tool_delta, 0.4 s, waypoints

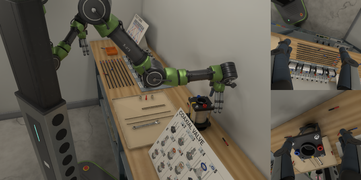R 430 728 990, 0 100 0, -5 0 -100, 126, tips 0 -73 146, 12 71 147, -12 72 147. L -360 644 1492, 0 100 0, -44 0 90, 126, tips 0 75 145, 12 -74 147, -12 -74 147. Base. Camera 1780, 0 55 83, 100 -1 0

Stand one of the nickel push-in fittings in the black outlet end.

R491495483500500499485t500510499i500490499m500490499 L500500500 B500500500
